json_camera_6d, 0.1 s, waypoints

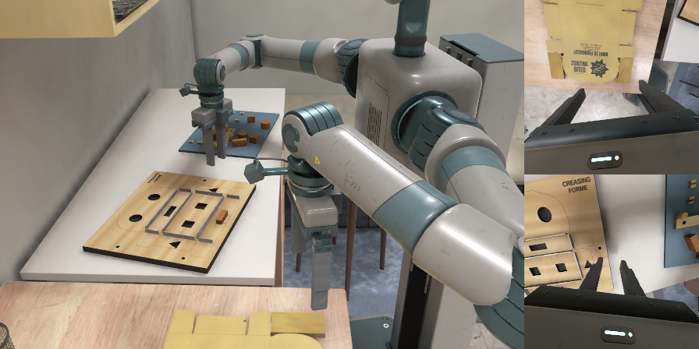R -134 -49 1451, 2 87 50, 55 -43 72, 41. L 77 162 824, 2 86 50, -16 -49 85, 128. Base. Camera 761, -3 -87 -50
{"right": {"position": [-0.134, -0.049, 1.451], "rotation": [-0.835, -0.257, 0.487, 0.550, -0.427, 0.718], "gripper": 0.041}, "left": {"position": [0.077, 0.162, 0.824], "rotation": [-0.987, 0.102, -0.125, -0.159, -0.494, 0.855], "gripper": 0.128}, "base": [0.000, 0.000, 0.000]}

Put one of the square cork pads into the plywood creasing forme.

{"right": {"position": [-0.145, -0.093, 1.529], "rotation": [-0.799, -0.283, 0.530, 0.600, -0.410, 0.686], "gripper": 0.041}, "left": {"position": [0.077, 0.162, 0.824], "rotation": [-0.987, 0.102, -0.125, -0.159, -0.489, 0.857], "gripper": 0.128}, "base": [-0.001, 0.000, 0.000]}
